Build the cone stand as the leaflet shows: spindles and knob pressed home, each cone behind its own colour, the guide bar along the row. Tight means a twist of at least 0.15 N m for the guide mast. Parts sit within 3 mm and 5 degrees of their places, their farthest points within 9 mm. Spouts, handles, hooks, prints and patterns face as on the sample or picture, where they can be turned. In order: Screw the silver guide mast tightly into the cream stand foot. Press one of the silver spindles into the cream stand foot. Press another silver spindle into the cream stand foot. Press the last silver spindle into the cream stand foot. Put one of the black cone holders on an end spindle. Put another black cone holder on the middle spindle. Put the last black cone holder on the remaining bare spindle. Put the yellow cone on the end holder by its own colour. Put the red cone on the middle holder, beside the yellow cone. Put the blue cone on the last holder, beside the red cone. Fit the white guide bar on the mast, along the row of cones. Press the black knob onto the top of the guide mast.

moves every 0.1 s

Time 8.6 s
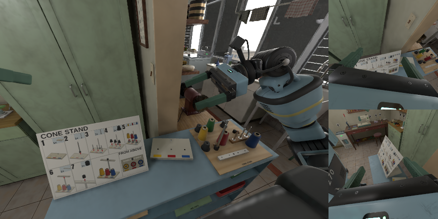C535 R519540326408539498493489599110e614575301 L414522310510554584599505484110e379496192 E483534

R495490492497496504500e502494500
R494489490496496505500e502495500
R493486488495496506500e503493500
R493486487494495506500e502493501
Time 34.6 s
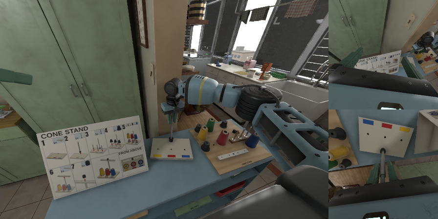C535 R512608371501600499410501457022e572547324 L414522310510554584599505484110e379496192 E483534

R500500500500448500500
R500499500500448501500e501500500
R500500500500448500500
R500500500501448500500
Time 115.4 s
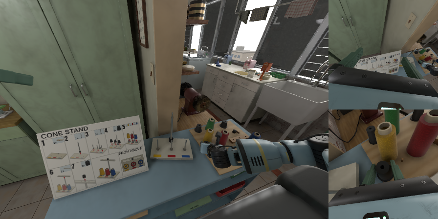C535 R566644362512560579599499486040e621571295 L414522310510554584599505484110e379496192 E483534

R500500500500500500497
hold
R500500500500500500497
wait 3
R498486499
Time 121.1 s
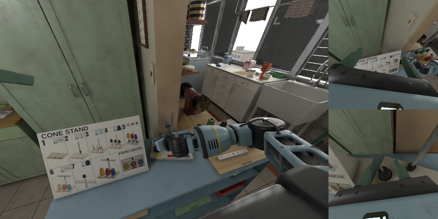C535 R493625358460560570586499551058e589574317 L414522310510553584599505484110e379496193 E483534

R528476501500505500500
R538481505501506501500
R546484510501507501500
R550488514501507500500
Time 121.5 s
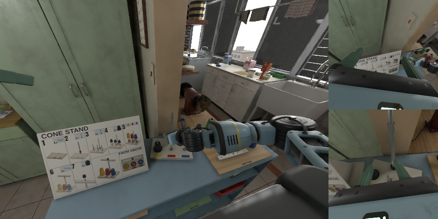C535 R511617361466558574591499542058e602568312 L414522310510554584599505484110e379496193 E483534

R550491516501507500500e534485480
R550493518501507500500
R549495520500507500500
R549498521500508500500
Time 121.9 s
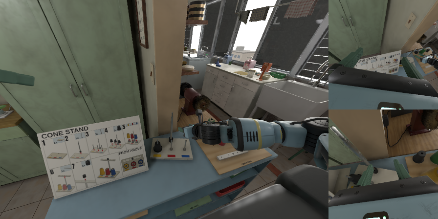C535 R533614369474558577595499532058e616563303 L414523311510554584599505484110e379496193 E483534

R549498522501508500500
R549499522501507500500
R549500522501507500500
R549500522501507500500
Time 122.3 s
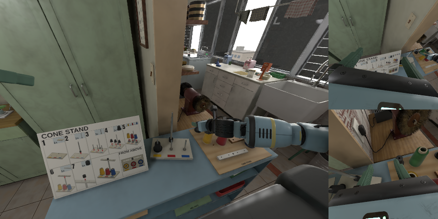C535 R552614377482557580597499523058e625560294 L414523310510554584599505484110e379496193 E483534

R548501523501507500500
R548502523501507501500
R548503523501507500500
R548503524501507500500
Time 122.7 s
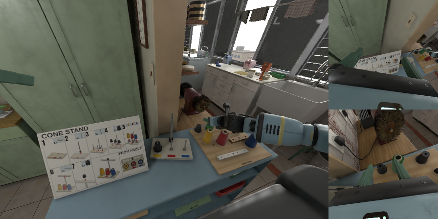C535 R577615388491556583599499511058e629559288 L414523310510554584599505484110e379496193 E483534

R547505524501507500500
R547507524501508500500
R546510525500508500500
R544514526501507500500e494502509
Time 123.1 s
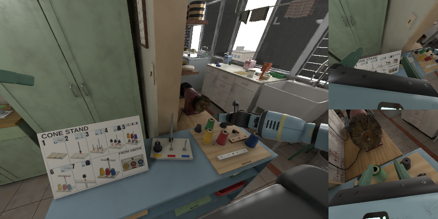C535 R598619398501555583600499500058e629560288 L414523310510553584599505484110e379496193 E483534

R542519526501508500500
R539524525501508500500
R535527524501507500500
R528526521500506499500
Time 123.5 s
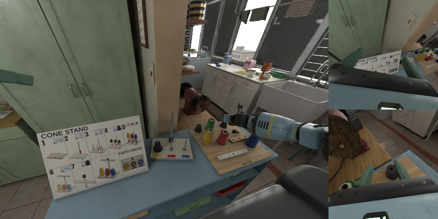C535 R615629408510554584599499489058e624564294 L414522310510554584599505484110e379496192 E483534

R520521516500505499500
R510512508500503500500
hold
hold
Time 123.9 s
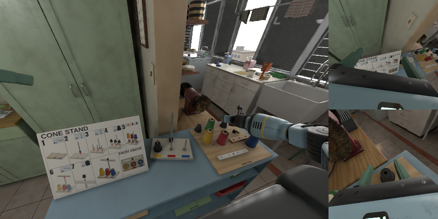C535 R618633411513554583599499486058e619567298 L414522310510554584599505484110e379496193 E483534

hold
R500512500
R500522500
R500525499
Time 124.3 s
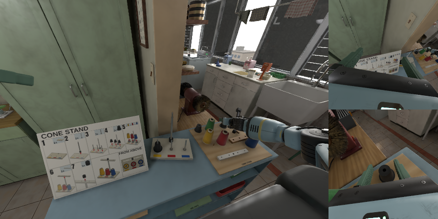C535 R618639411513554583599499486058e618570299 L414522310510554584599505484110e379496193 E483534

R500521500
R500513500
hold
hold
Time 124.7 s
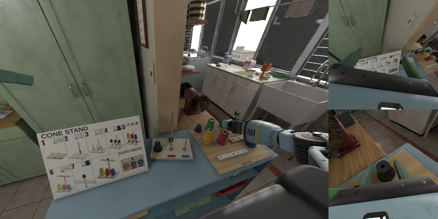C535 R618644411513554583599499486058e615575300 L414522310510554584599505484110e379496192 E483534

R500500499500500500497
hold
R501500500500500500497
hold
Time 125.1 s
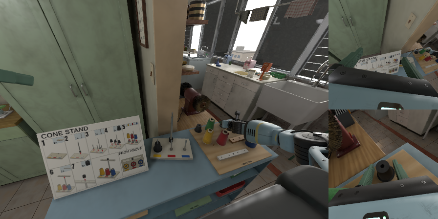C535 R618644411513554583599499486052e616575299 L414522310510554584599505484110e379496193 E483534

R500500500500500500497
hold
R500500500500500500497
hold
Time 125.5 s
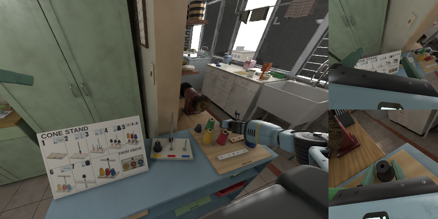C535 R619644411513554583599499486046e616575299 L414522310510554584599505484110e379496193 E483534

R500500500500500500497
hold
R500500500500500500497
hold
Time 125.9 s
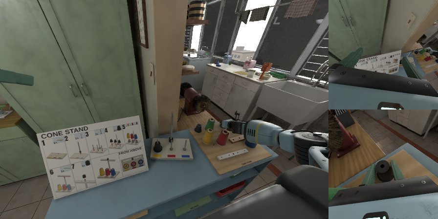C535 R618644411513554583599499486040e616575299 L414522310510554584599505484110e379496193 E483534

R500500500500500500497
hold
R500500500500500500497
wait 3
R499485500
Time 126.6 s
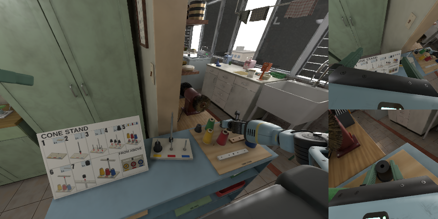C535 R618644411513554583599499486037e616575299 L414522310510554584599505484110e379496193 E483534

R498471500
R495464498500499500500
R490465494
R482462490500497500500
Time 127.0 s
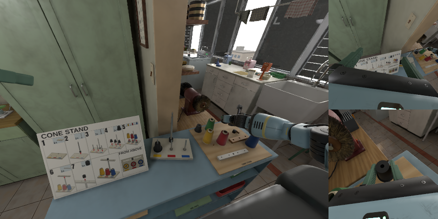C535 R616630410512554583599499487037e621565297 L414522310510554584599505484110e379496193 E483534

R474461487500496500500
R467465483500495500500
R461470481500494500500
R457476479500493500500
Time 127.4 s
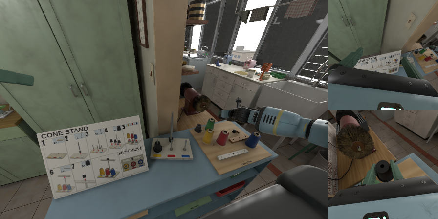C535 R602615403506554584600499494037e627559291 L414522310510554584599505484110e379496193 E483534

R455481478500493500500
R454486477500493500500
R453490477500493500500
R452493476500493501500e497497504
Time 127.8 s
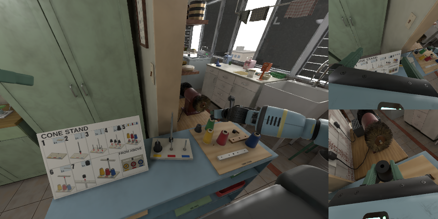C535 R581608393497554584600499504037e628557289 L414522310510554584599505484110e379496193 E483534

R451496476500493501500
R452497476500493500500
R452500476499492500500
R452501476500492500500
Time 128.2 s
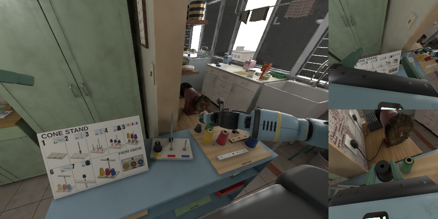C535 R560607383487554583599499515037e626558292 L414523310510554584599505484110e379496193 E483534

R452503475500493500500
R452504475500493500500e484503518
R451505475500493500500
R452506476500493500500
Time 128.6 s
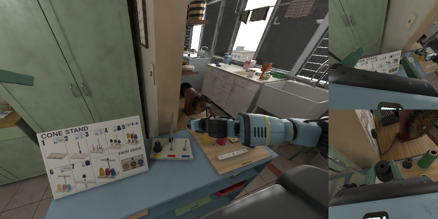C535 R538608372479554582597499526037e619559300 L414522310510554584599505484110e379496193 E483534

R453506476500492500500
R453506476500492500500
R455506476500493500500
R465507482500495500500
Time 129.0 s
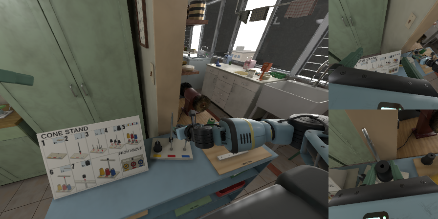C535 R520610363471554579593499536037e608564309 L414522310510554584599505484110e379496193 E483534

R476511487499496500500
R486515493e488507506
R493518496e492507503
R498513498e497505501
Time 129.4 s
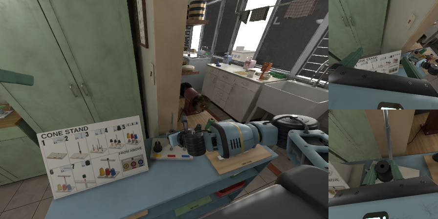C535 R510617359467554577592499540037e602568312 L414522310510553584599505484110e379496193 E483534

hold
hold
hold
hold
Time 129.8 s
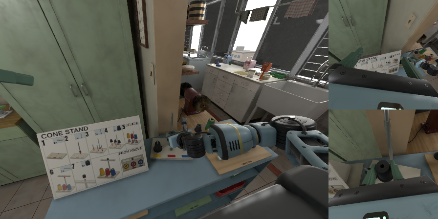C535 R510618358467554577592499540037e602568312 L414522310510554584599505484110e379496193 E483534

R500503500
R501506500
R501508499
R501510500
